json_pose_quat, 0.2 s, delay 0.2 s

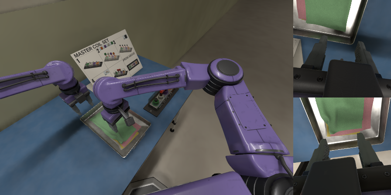R 391 43 137, 0 0 -100, 67 -74 0, 57. L 512 204 134, 0 0 -100, -67 74 0, 57. Base. Head -12 50. Camera 126 -16 604, 63 -13 -77, -21 -98 0
{"right": {"position": [0.391, 0.043, 0.137], "rotation": [0.002, -0.933, -0.360, -0.003], "gripper": 0.057}, "left": {"position": [0.512, 0.204, 0.134], "rotation": [0.003, 0.359, -0.933, 0.001], "gripper": 0.057}, "base": [0.000, 0.000, 0.000], "head": [-0.211, 0.873]}

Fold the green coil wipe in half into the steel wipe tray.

{"right": {"position": [0.402, -0.026, 0.157], "rotation": [0.001, -0.933, -0.359, -0.003], "gripper": 0.063}, "left": {"position": [0.494, 0.218, 0.151], "rotation": [0.003, 0.355, -0.935, 0.001], "gripper": 0.061}}
